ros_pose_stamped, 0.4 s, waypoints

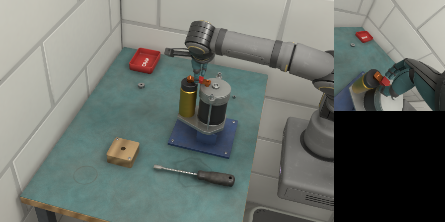R 461 41 215, 0 0 -100, -1 -100 0, 28, tips 13 18 104, 17 58 106, 4 60 105. Base. Camera 320 977 901, 18 -73 -66, -96 -27 4
pose: {position: {x: 0.4606, y: 0.0409, z: 0.2153}, orientation: {x: 1.000, y: -0.005, z: -0.002, w: 0.000}}
gripper: {position: 0.0283}
thumb: {thumb_x: 0.0128, thumb_y: 0.0180, thumb_z: 0.1043}
index: {index_x: 0.0174, index_y: 0.0582, index_z: 0.1057}
middle: {middle_x: 0.0037, middle_y: 0.0596, middle_z: 0.1054}
base: {forward: 0.0000, left: 0.0000, turn_left: 0.000}

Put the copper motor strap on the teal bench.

pose: {position: {x: 0.4601, y: 0.0405, z: 0.2100}, orientation: {x: 1.000, y: -0.006, z: -0.002, w: -0.001}}
gripper: {position: 0.0144}
thumb: {thumb_x: 0.0129, thumb_y: 0.0242, thumb_z: 0.1044}
index: {index_x: 0.0174, index_y: 0.0485, index_z: 0.1057}
middle: {middle_x: 0.0038, middle_y: 0.0514, middle_z: 0.1055}
base: {forward: 0.0000, left: 0.0001, turn_left: 0.000}
